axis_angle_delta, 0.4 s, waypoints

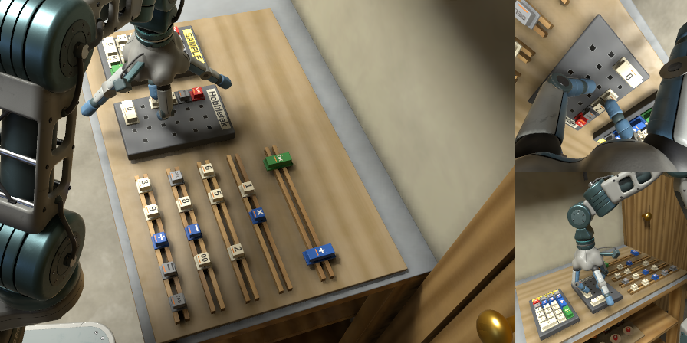R 383 375 61, 1 2 -100, -24 97 2, 27, tips 0 -25 157, 124 0 139, 0 21 155, -124 0 139. Camera 406 -337 865, 14 56 -82, 99 -10 10

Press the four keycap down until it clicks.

position: 0.2 -0.5 0.7; rotation: -0.97 0.14 -0.21 1.2; gripper: 3.3; thumb: 0.0 0.0 0.0; index: 0.1 0.0 0.0; middle: 0.0 0.5 0.4; ring: 0.0 0.0 0.0
